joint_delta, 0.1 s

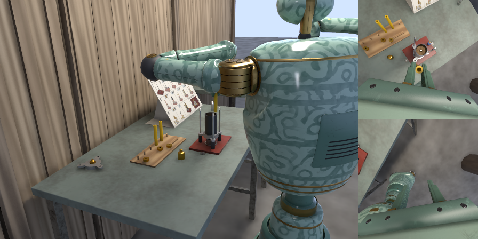R joints 132 64 -113 111 -110 114 -2, 421 -327 333, -1 0 -100, 17 -99 0, 48. L joints 97 44 -81 138 114 -122 -44, 399 155 287, 43 2 -90, 5 -100 0, 15. Torso joints 354. Base. Camera -775 661 654, 90 -26 -36, -29 -96 -4

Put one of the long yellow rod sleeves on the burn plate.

L492502505486491503481496 B500500500
